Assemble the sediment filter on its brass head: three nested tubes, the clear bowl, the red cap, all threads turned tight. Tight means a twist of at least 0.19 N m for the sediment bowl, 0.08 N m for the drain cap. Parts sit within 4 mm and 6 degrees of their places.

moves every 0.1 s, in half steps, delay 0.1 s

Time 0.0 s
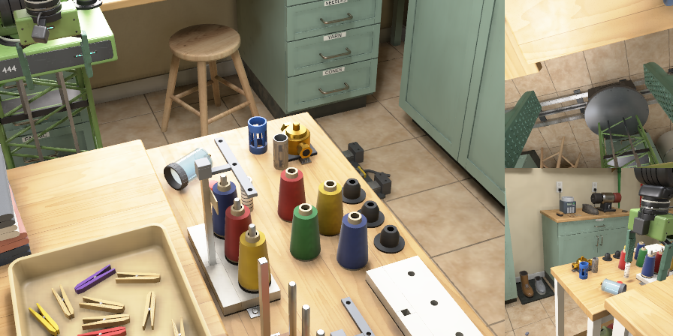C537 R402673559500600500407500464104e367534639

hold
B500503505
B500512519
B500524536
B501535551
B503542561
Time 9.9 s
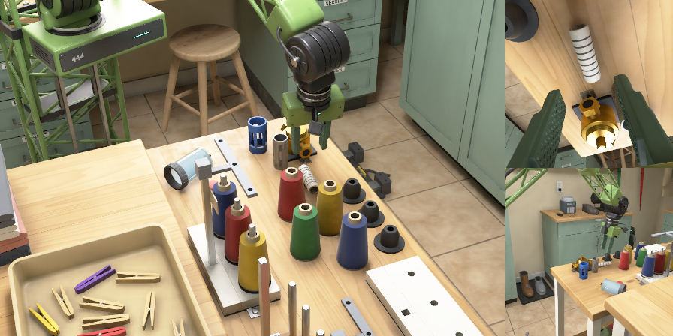C537 R524713548496599517403500475048e461591613

hold
hold
R503500501
hold
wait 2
R498524496
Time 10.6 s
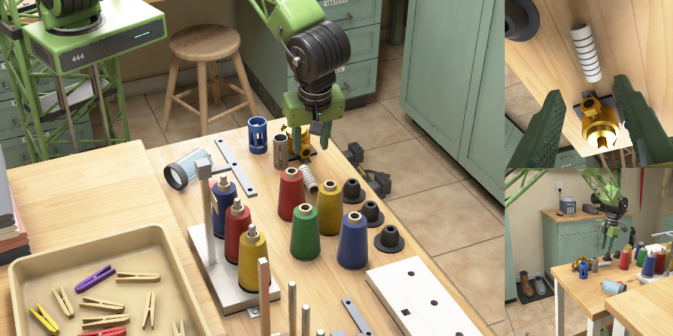C537 R524713549496599516403500475048e462591613

R500552494
R503576490
R503580490500500500489
R501572491
R500552494
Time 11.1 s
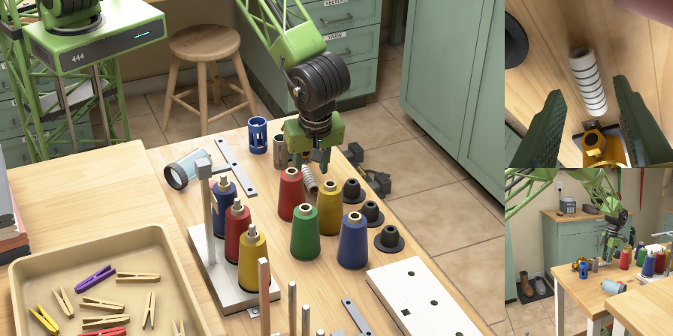C537 R524729547495598517403500475041e465599609

R501524497
R502508499
hold
R500500500500500500483
hold
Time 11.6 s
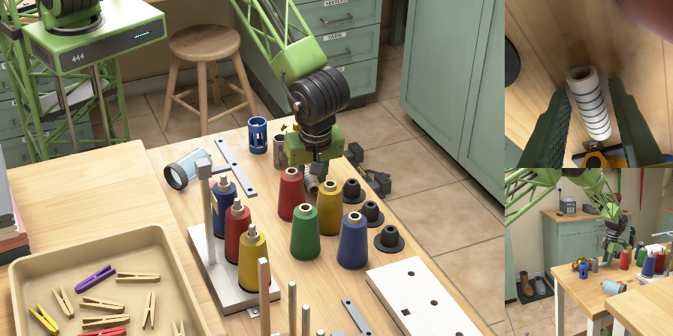C537 R524734546496599517403500475033e466604607

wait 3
R500500500500500500497
hold
R500500500500500500497
R500500500500500500497
R500496500499500498497
R500472500497500497497
R500446500493500494500
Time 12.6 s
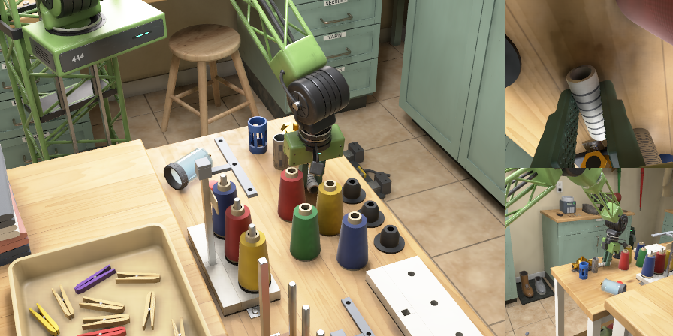C537 R524732546497599516403501475022e465602608

R503436501485498485500
R506446500476498479500
R507454501473498476500
R507462501471498477500
R504466500471500477500
